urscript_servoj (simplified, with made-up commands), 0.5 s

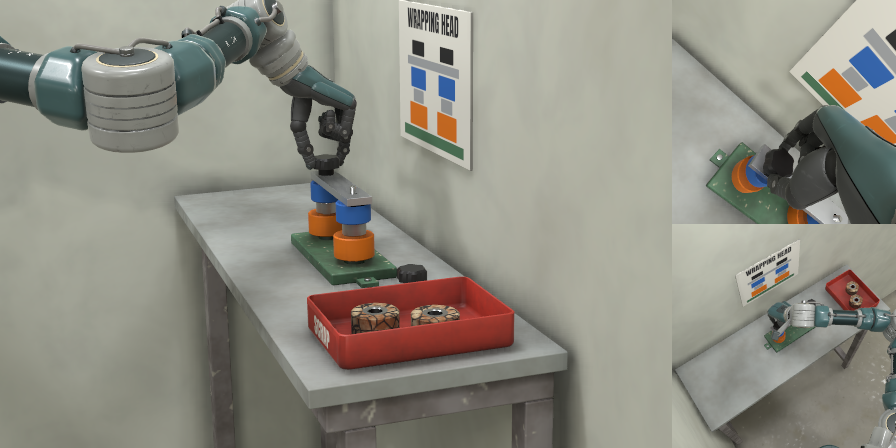R joints 71 70 -64 108 58 -75 50, 562 -322 132, 0 0 -100, 98 -22 0, 15, tips 14 26 124, 16 68 125, 6 44 64, -10 41 57, -22 41 52. Torso joints 634. Base. Camera -349 -1557 455, 58 77 -26, 79 -61 -3
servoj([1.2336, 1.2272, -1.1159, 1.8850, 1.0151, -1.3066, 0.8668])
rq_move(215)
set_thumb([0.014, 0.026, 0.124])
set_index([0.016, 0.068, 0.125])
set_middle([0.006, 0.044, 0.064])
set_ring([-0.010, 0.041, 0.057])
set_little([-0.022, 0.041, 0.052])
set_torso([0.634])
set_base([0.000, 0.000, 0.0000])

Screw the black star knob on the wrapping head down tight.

servoj([1.2967, 1.0303, -1.1674, 1.8292, 0.8170, -1.8016, 1.5338])
rq_move(255)
set_thumb([0.021, 0.064, 0.107])
set_index([0.022, 0.028, 0.106])
set_middle([0.006, 0.045, 0.063])
set_ring([-0.010, 0.043, 0.055])
set_little([-0.022, 0.042, 0.051])
set_base([0.000, 0.000, 0.0002])
